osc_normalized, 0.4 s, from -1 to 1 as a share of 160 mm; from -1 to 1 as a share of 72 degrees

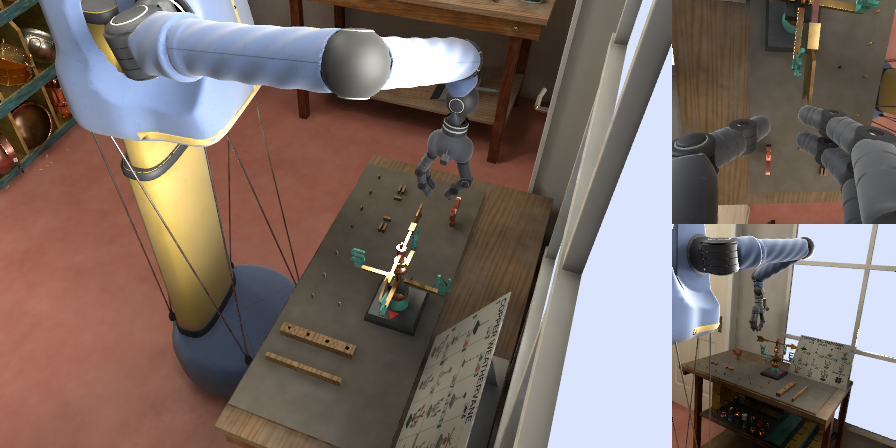R 729 -63 298, -9 -10 -99, -99 8 8, 28, tips 0 -26 176, 15 24 178, -15 25 178. Base. Camera 887 -1278 1413, -24 65 -72, 95 32 -3

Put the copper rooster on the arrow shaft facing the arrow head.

[0.106, 0.566, -0.141, 0.039, -0.010, 0.000, 0.63, 0.000, 0.000, 0.000, 0.000, 0.000, 0.000, 0.000, 0.000, 0.000, 0.000, 0.000, 0.000]
